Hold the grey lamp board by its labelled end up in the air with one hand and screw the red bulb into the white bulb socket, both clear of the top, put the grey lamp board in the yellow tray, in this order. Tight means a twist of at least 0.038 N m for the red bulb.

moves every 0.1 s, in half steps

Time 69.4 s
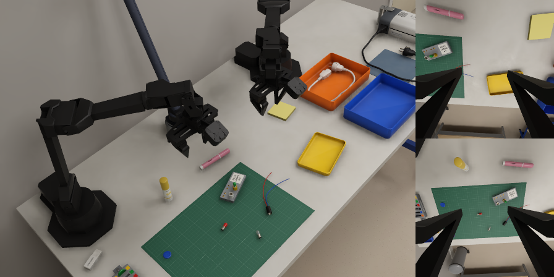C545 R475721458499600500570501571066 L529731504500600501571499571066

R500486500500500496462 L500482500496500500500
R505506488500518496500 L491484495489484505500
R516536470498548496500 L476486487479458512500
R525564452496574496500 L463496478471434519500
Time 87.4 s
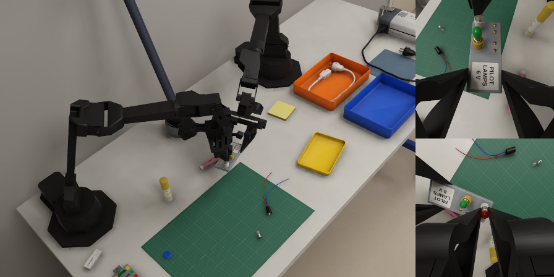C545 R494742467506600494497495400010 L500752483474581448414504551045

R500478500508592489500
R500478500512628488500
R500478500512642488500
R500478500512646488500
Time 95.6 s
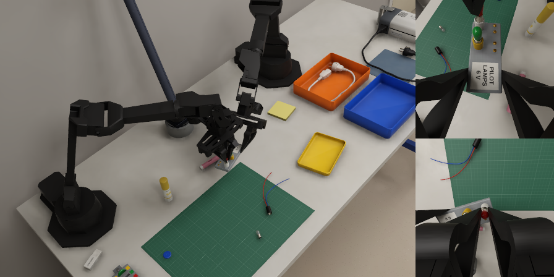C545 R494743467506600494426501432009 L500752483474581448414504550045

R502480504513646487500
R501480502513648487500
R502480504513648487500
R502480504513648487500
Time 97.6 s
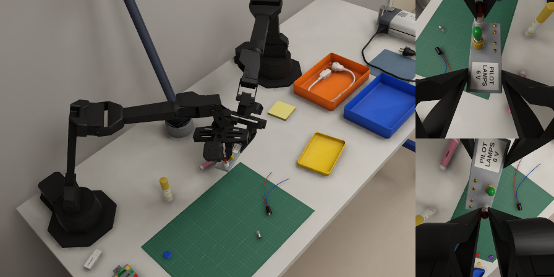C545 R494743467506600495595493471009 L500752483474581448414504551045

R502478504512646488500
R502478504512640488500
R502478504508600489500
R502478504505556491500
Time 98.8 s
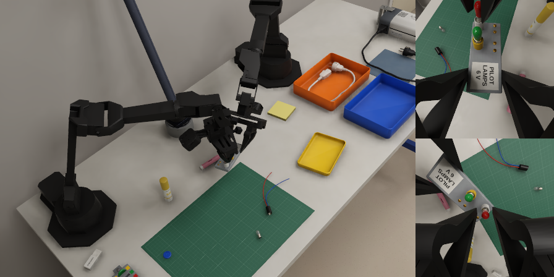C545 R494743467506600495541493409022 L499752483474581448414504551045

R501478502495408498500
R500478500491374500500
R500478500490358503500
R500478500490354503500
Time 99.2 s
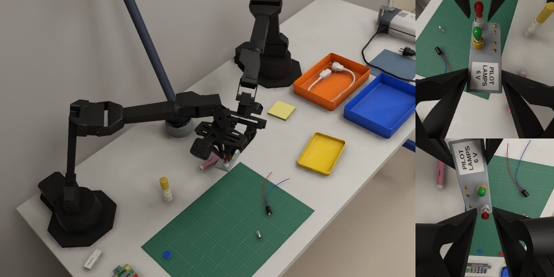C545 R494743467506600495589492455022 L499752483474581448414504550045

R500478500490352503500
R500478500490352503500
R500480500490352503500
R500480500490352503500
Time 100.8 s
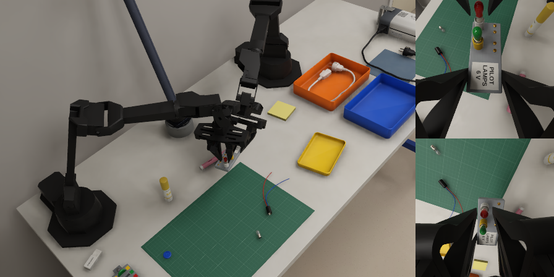C545 R494743467506600495404507525022 L500752483474581448414504550045

R500482500490352503500
R500482500490352503500
R500482500490354503500
R500482500490354503500
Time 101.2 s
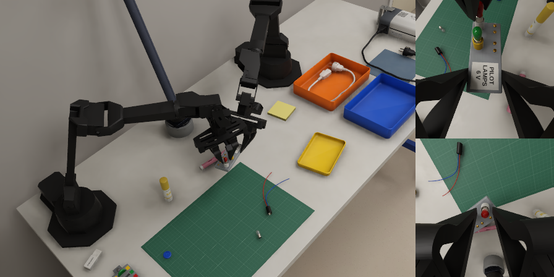C545 R494743467506600495416502445022 L500752483474581448414504550045

R502482499490354503500
R502482499490352503500
R502482499492360502500
R502482499493398499500
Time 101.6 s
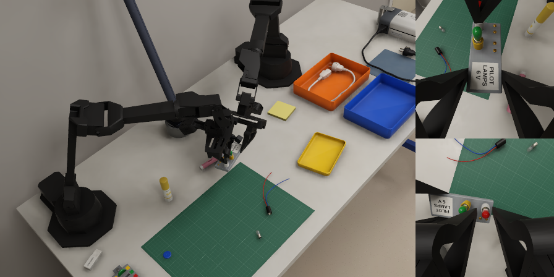C545 R494743467506600495482496402022 L500752483474581448414504550045

R502482499496444497500
hold
hold
R500482500500498496478
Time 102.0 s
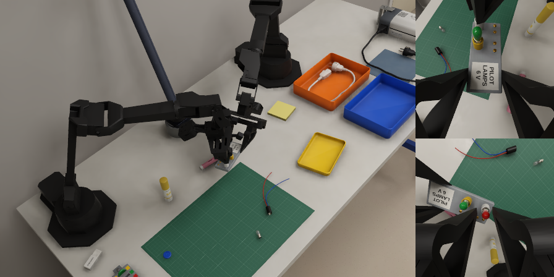C545 R494743467506600495497495400022 L500752483474581448414504550045

hold
hold
R501482502502498495500
hold
hold
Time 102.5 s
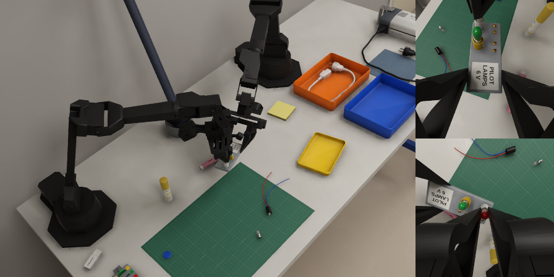C545 R494743467506600494497494400010 L500752483474581448414504550045

R499482503504524494500
R499482503507568492500
R499482503511612490500
R499482503512636488500
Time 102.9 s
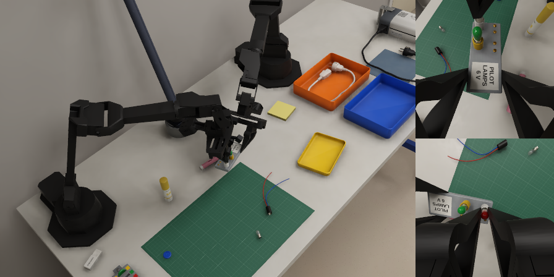C545 R494743467506600494469496405010 L500752483474581448414504550045

R499482503512644488500
R499482503512646488500
R499482503512646488500
R499482503513648487500
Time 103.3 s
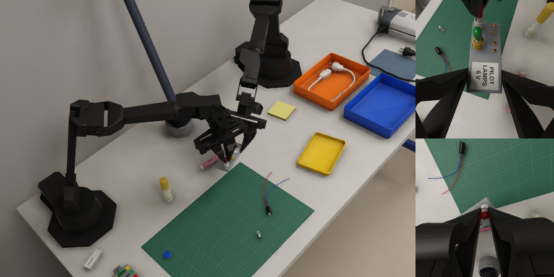C545 R494743467506600494409503458010 L500752483474581448414504550045

R499482503513648487500
R499480503513648487500
R499478503513648487500
R499478503513648487500
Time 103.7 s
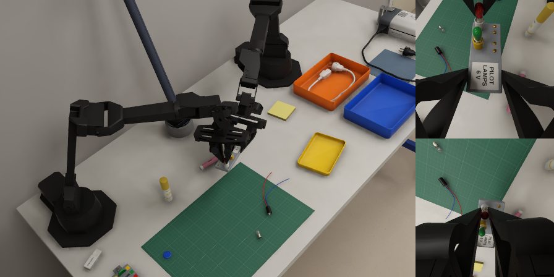C545 R494744467506600494408508539010 L500752483474581448414504550045

R499478503513648487500
R499478503513648487500
R501478502512648488500
R501478502512646488500
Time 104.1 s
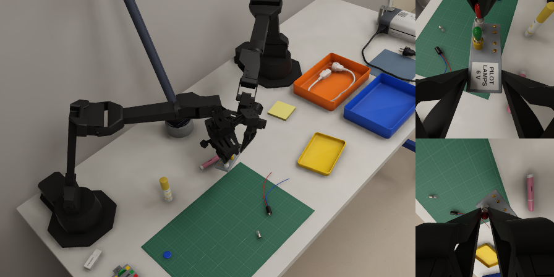C545 R494744467506600494468507594010 L500752483474581448414504550045

R501476502512646488500
R501476502512646488500
R501476502512648488500
R501478502512648488500
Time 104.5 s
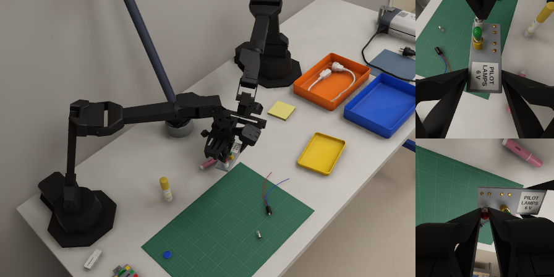C545 R494744467506600495548502588010 L499752483473581448414504551045

R503478501512648488500
R503478501512648488500
R503478501512648488500
R503478501511648486500
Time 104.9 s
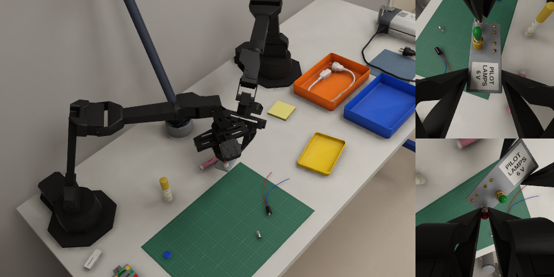C545 R494744467506600495597496523010 L499752483473581448414504551045

R503478501511648486500
R503478501511648486500
R503478501511648486500
R503478501511648486500
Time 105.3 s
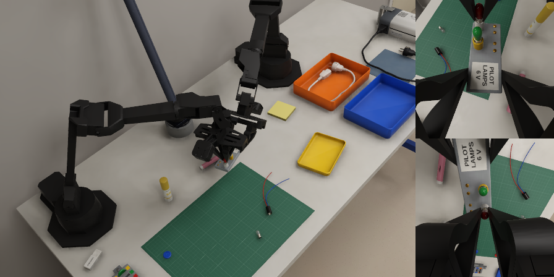C545 R494744467506600494582492443010 L499752483473581448414505551045

R503478501510622488500
R503478501506578490500
hold
hold
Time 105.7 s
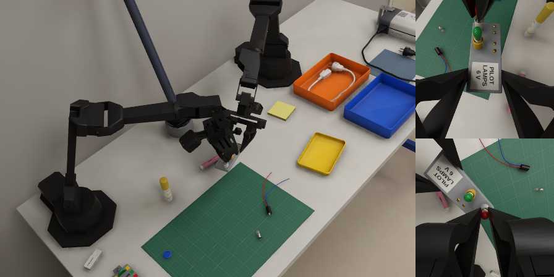C545 R494744467506600494541493409010 L499752483473581448414505551045

R503478501501504493512
hold
hold
hold
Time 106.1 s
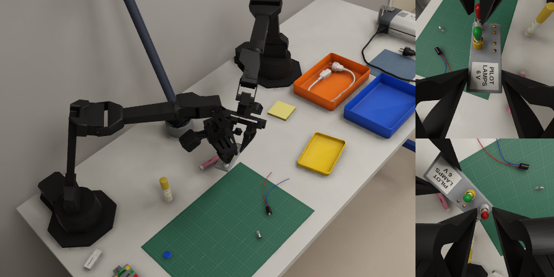C545 R494744467506600494540493408022 L499752483473581448414504551045

R501478502502492495500
R501478502498454496500
R501478502495408498500
R501478502492374502500
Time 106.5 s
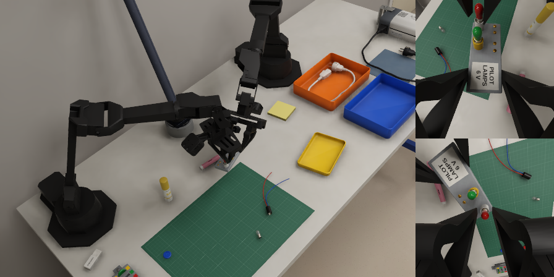C545 R494744467506600495564492424022 L499752483473581448414504551045

R500478500492358502500
R500478500490354503500
R500478500490352503500
R502478499490352503500
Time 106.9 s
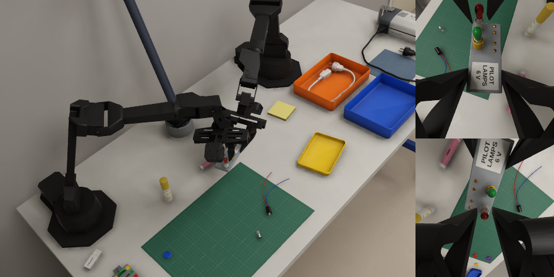C545 R494744467506600495600494496022 L499752483473581448414504551045

R502478499490352503500
R500478500490352503500
R500478500490352503500
R500478500490352503500
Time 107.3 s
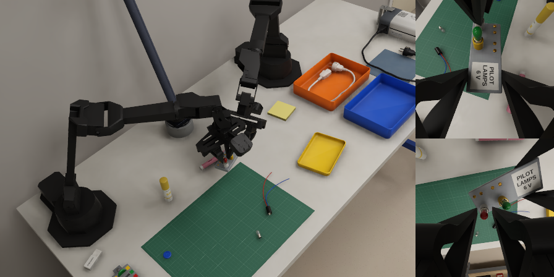C545 R494744467506600495570500571022 L499752483473581448414504551045

R502478499490352503500
R502478499490352503500
R502478499490354503500
R502478499490354503500
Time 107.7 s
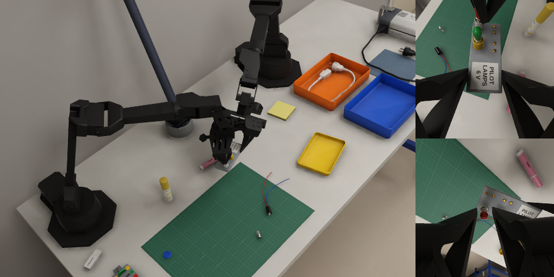C545 R494744467506600495494506600022 L499752483473581448414504551045

R502478499490354503500
R500478500490352503500
R500478500490352503500
R500478500490352503500
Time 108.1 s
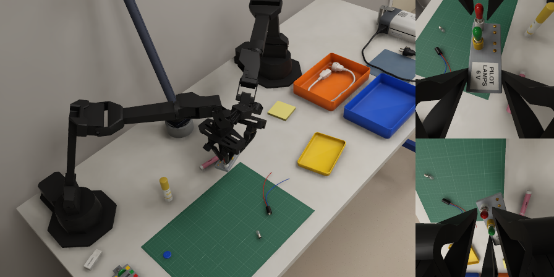C545 R494744467506600495422508563022 L499752483473581448414504551045

R500478500490352503500
R502478499490352503500
R501478497490352503500
R501478497490352503500
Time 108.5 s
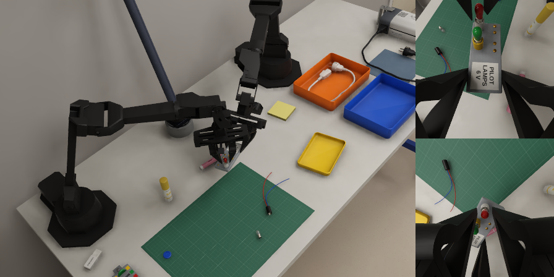C545 R494744467506600495401505484022 L499752483473581448414504551045

R501478497490352503500
R501478497490352503500
R501478497490354503500
R499480498490354503500
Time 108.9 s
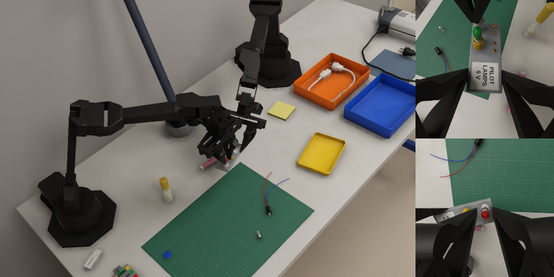C545 R494744467506600495446499416022 L499752483473581448414504551045

R499480498490360503500
R499480498494398501500
hold
hold
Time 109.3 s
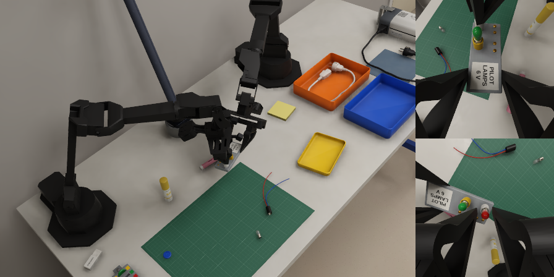C545 R494744467506600495496495400022 L499752483473581448414504551045

R499480498500494496500
R499480498500498496478
hold
hold
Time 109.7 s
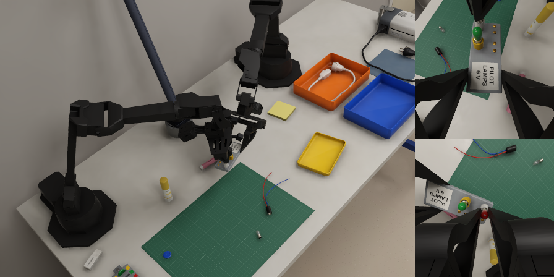C545 R494744467506600494497495400010 L499752483473581448414504551045

hold
R500480500502506495500
R500480500505546493500
R500480500508592489500
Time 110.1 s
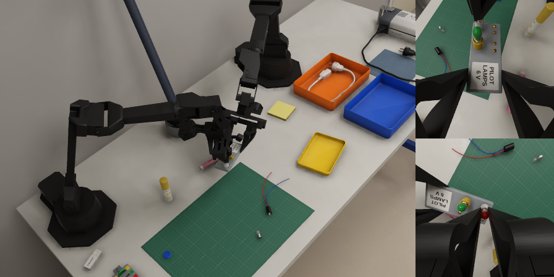C545 R494744467506600495486495401009 L499752483473581448414504551045

R500480500510628488500
R500480500512642488500
R500480500512646488500
R500480500512646488500
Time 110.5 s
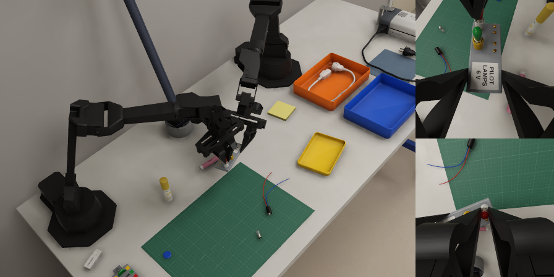C545 R494744467506600495420501440009 L499752483473581448414504551045

R500480500512648488500
R500480500512648488500
R500480500512648488500
R500480500512648488500
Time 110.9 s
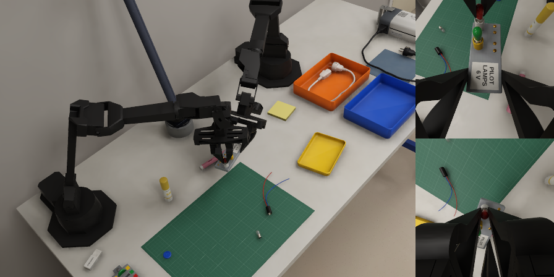C545 R494744467506600495402507519009 L499752483473581448414504550045

R500480500512648488500
R500480500512648488500
R500480500512648488500
R500480500512648488500
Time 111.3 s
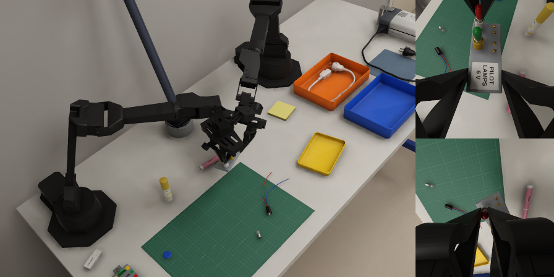C545 R494744467506600495448508585009 L499752483473581448414504551045

R500478500512648488500
R500478500512648488500
R500478500512648488500
R500478500512648488500
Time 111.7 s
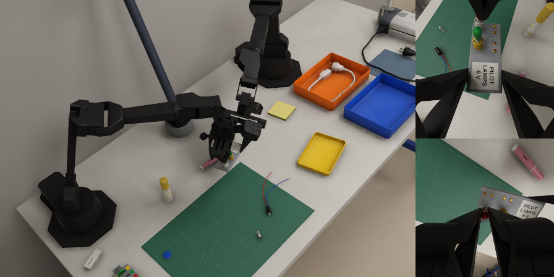C545 R494744467506600495529504596009 L499752483473581448414504551045

R500478500512648488500
R500478500512648488500
R500478500512648488500
R500476500512648488500
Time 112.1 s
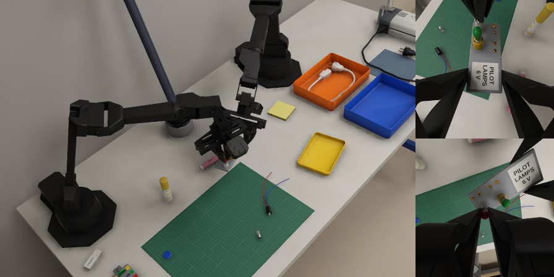C545 R494744467506600495590497543009 L499752483473581448414504551045

R500476500512648488500
R500478500512650488500
R500478500512650488500
R502478499512650488500
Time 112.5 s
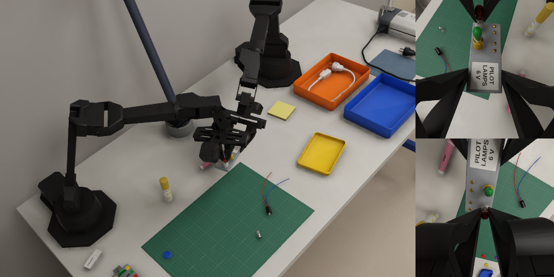C545 R494744467506600495592493462010 L499752483473581448414505551045

R502478499512648488500
R502478499512642488500
R502478499508604489500
hold
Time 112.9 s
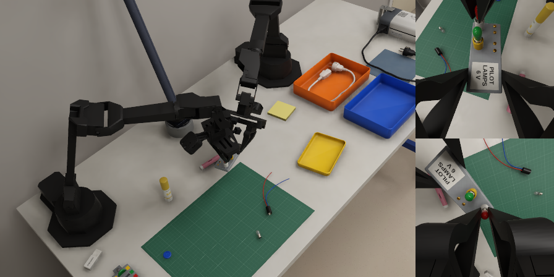C545 R494744467506600495545493411010 L499752483473581448414505551045

hold
hold
R502478499502504495519
hold
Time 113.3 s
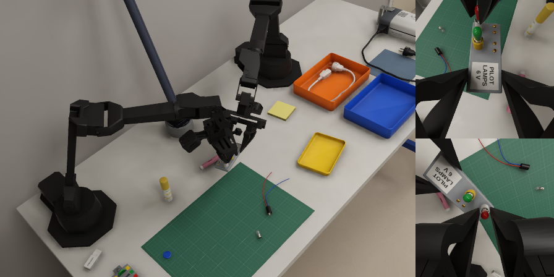C545 R494744467506600495540493409020 L499752483473581448414504551045

hold
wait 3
R496452496500498491500 L498472496494500501500
R488426490501494488500 L496472497
R466414477500492491500 L495472498
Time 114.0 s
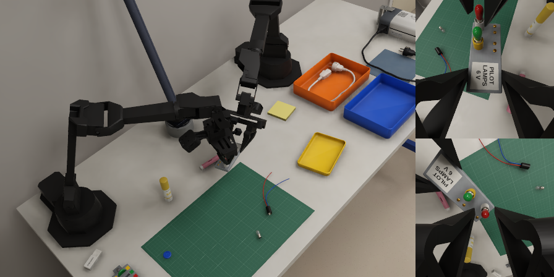C545 R493744467505600495541493409028 L499752483474581448414505551045

R446408462
R422422447
R407442439 L500472500492500502500
R400458433 L524466504490498503500
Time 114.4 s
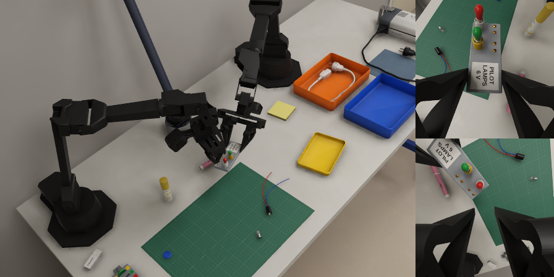C545 R484736460506600495544493410028 L499752483474581448414505551045

R401468435 L554462509489496505500
R410476440501500493500 L588456519489494505500
R424480451 L611454525487492506500
R447482466 L625462532489490505500
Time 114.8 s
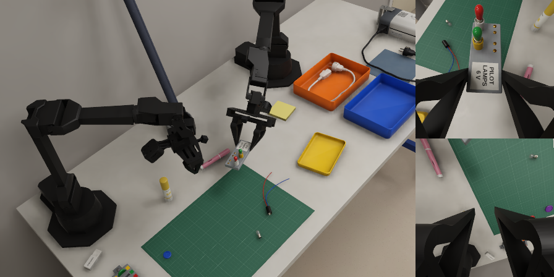C545 R470735451505600495544493410028 L509753486474581447413504550045

L630474534
L634480536491490504500
L635484538493490504500
L635486538493490504500
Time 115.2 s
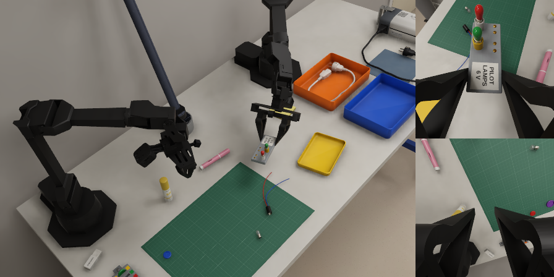C545 R466735449505600495544493410028 L528755492475581447412503547045

R497478499 L634490536493490504500
L630508538497490504500
L627524540500490504500
L624532539500490504500
